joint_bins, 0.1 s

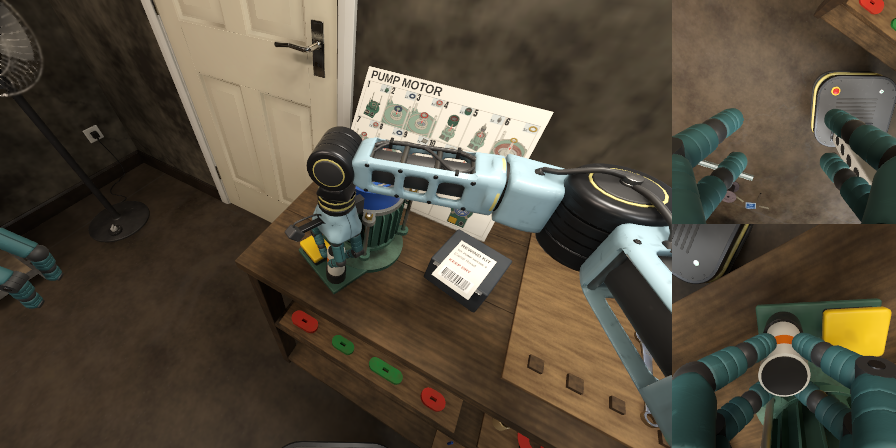R joints 86 14 -91 86 86 -88 37, 464 7 93, 0 0 -100, 82 57 0, 10, tips 19 -13 130, 19 13 130, -19 13 130, -19 -12 130. L joints 128 102 -101 128 -79 115 -60, 303 401 241, 0 0 -100, 0 -100 0, 56, tips 19 36 131, 19 -36 131, -19 -37 131, -19 36 131. Torso joints 621. Base. Head 1 49. Camera 131 3 559, 66 1 -75, 2 -100 0

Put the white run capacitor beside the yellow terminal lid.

127 128 127 128 127 129 128 0 128 128 128 128 128 128 128 128 128 128 128 128 128 128 128 128 128 128 128 128 128 128 128 128 128 128 128 128 128 128 128 128 128 128 128 128 128 128
